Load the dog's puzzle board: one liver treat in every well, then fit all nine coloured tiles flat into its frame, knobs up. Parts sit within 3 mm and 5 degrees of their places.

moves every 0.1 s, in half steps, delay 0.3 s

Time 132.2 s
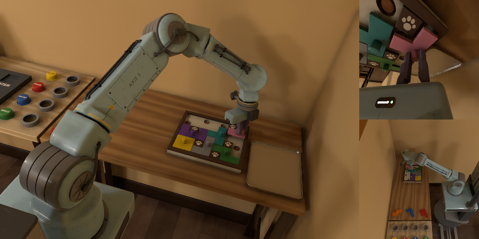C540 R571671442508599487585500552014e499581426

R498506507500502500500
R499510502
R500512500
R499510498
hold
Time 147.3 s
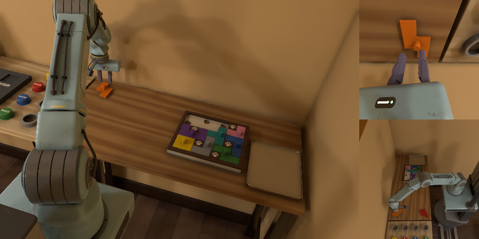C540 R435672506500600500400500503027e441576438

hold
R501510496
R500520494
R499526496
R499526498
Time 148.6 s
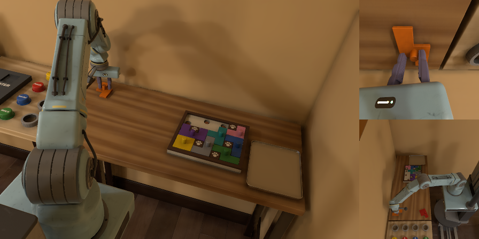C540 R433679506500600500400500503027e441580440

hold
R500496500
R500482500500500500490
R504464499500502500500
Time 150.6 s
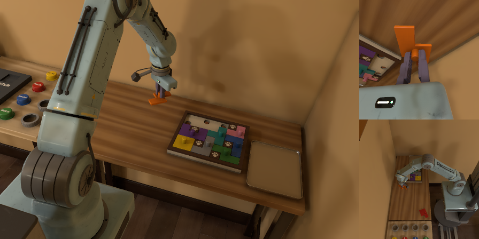C540 R497663477500600500441499581014e467557423

R612502450500544500500
R612500450500546500500
R607500453500542500500
R596502457500538500500
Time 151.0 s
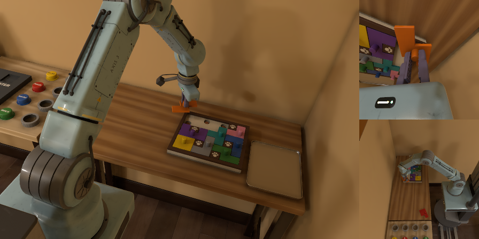C540 R518663467500600500467500594014e478557420

R570508469500528500500
R542516481500518500500
R521524492
R508528498500504500500
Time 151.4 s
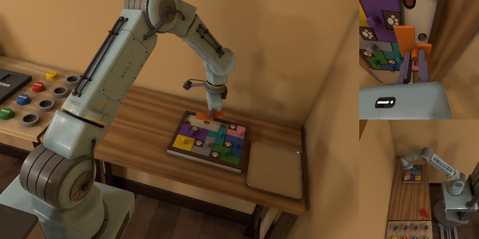C540 R543663456500600500501500600014e490561418

R500526500
R498520501
hold
R500504500
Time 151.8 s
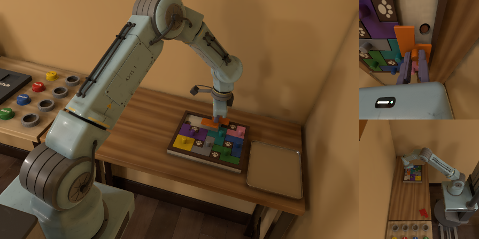C540 R547668454500600500506500600014e494565418

hold
R500500500
hold
R501502502499498498500
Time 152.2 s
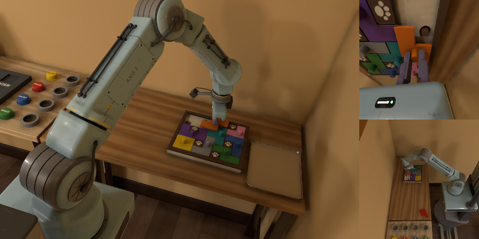C540 R547671454500600500507500600014e495566419

R502506506496498495500
R502510506
R501512502
R499510498
R500508500
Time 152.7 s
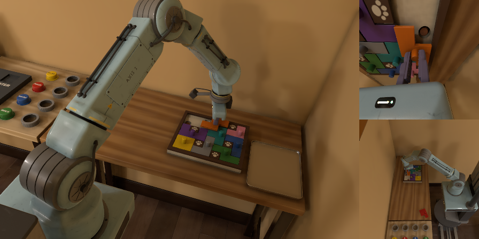C540 R547672455502600499506501600014e494567420

R500504500
hold
hold
hold
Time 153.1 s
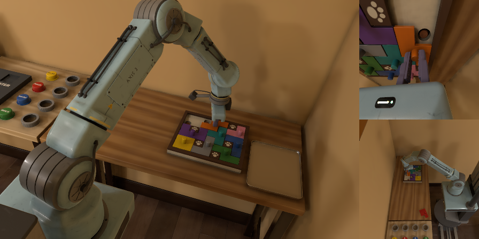C540 R547674455502600498506501600014e494569421

R500500500500500500510
R500500500500500500506
hold
hold
R500498500
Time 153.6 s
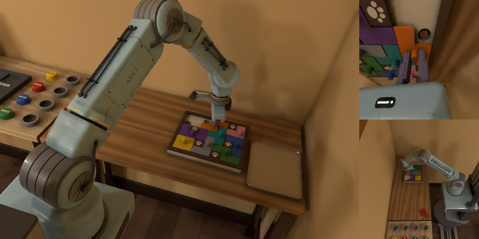C540 R547674455502600499506501600019e495569421

R501486502
R501472502
R501466502
R496468501500500500507
R483482499
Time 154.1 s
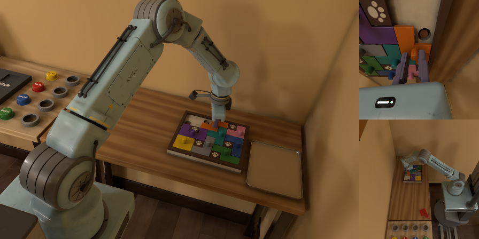C540 R547673455502600498506501600020e494568421

R463494496
R434500495
R406500493
R388498490
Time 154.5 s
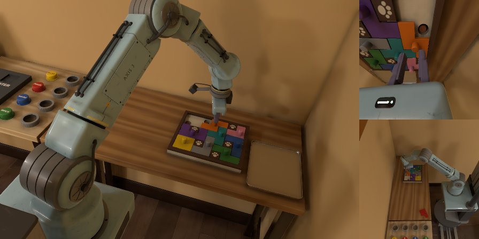C540 R547667455502600499506501600026e492564419

R386500488501498502500
R384500489
R382500489
R380500490
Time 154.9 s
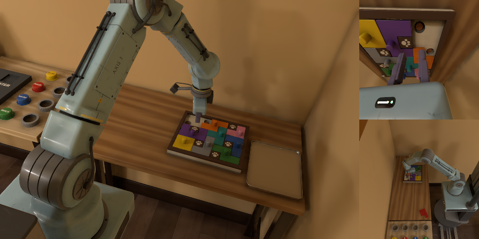C540 R527666454502600499506501600027e481557419

R383500487
R384500489
R382500489
R384500489499498502500
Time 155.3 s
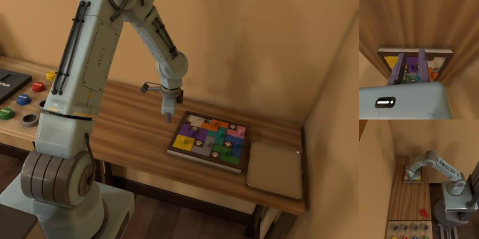C540 R502666451502600500505500600027e466550417

R383500487
R386500488500498500500
R384500489
R384500489
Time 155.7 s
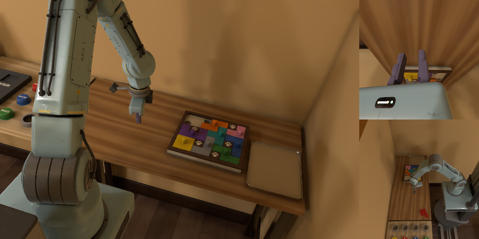C540 R480666450502600500505500600027e451546414

R384500489501498502500
R384506489
R386512490
R391520491
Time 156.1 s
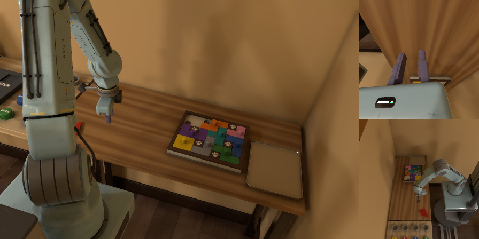C540 R451666447501600500504500600027e434544410

R399522490
R427520493
R455516497
R480508497
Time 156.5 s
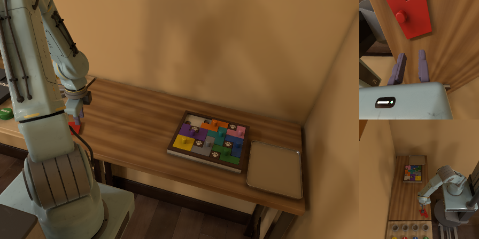C540 R429668445501600500503500600027e419545407

hold
R500500500
hold
hold
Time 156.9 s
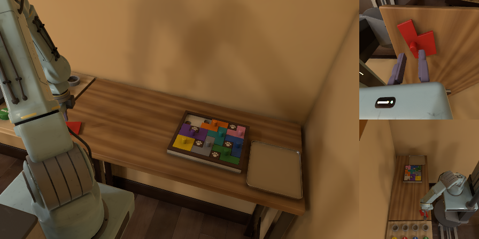C540 R415672444501600500503500600027e411548406

hold
R499510498
R499518498
R499524498
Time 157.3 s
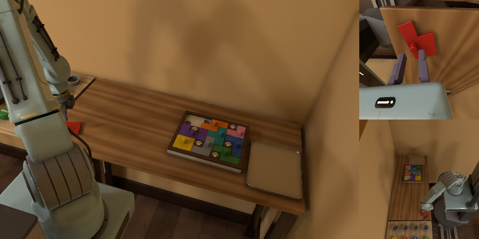C540 R415672444500600500503500600027e411548406

R499522498
R500518500
R500512500
hold
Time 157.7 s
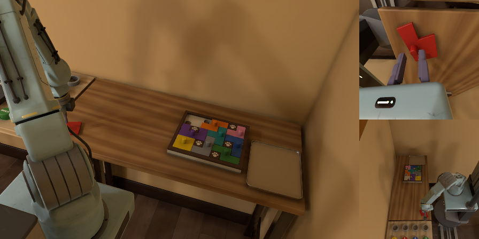C540 R415675444500600500503500600027e411550408

R500502500500500500482
hold
R501502502
hold
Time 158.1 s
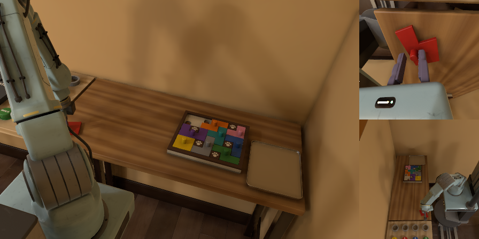C540 R415679444500600500503500600027e411552411

hold
hold
R500498500500500500490
R500484500
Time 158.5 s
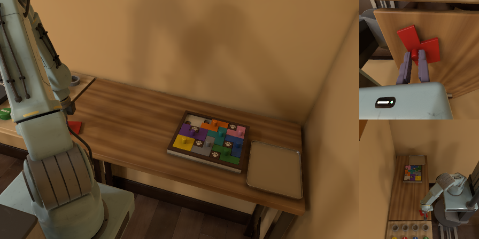C540 R415679444500600500503500600015e411552411

R502466499500498500500
R515448502500490500500
R535438506500476500500
R566444510501456502500
R590458515501438502500
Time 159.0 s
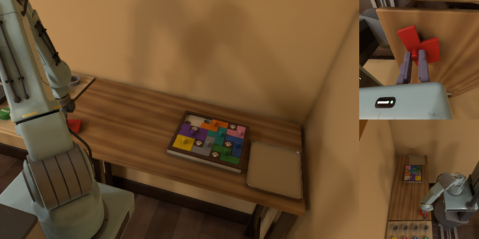C540 R415675444500600500503500600014e411550408

R606476519500428500500
R611492517501424498500
R614498518502422499500
R612498519502422499500
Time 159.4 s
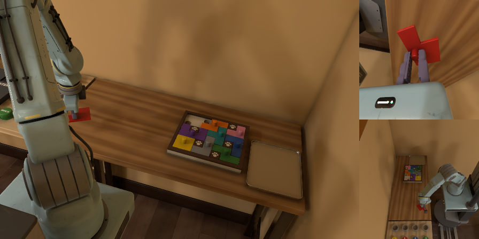C540 R428664446499600500472500596014e424542404

R614498518502420499500
R614500518502422499500
R614500518502422499500
R612500519501422498500
